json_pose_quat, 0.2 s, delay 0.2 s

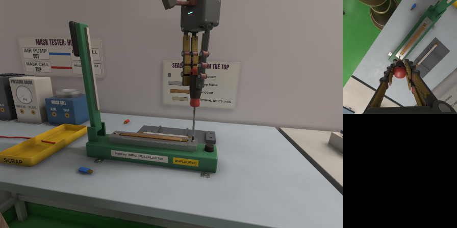R 448 -394 249, 0 0 -100, 88 47 1, 31. Base. Camera -34 -313 296, 96 -4 -29, -4 -100 3
{"arm": {"position": [0.448, -0.394, 0.249], "rotation": [0.001, 0.513, 0.858, 0.003], "gripper": 0.031}, "base": [0.000, 0.000, 0.000]}

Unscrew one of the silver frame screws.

{"arm": {"position": [0.445, -0.398, 0.247], "rotation": [0.005, 0.063, 0.998, 0.003], "gripper": 0.000}}
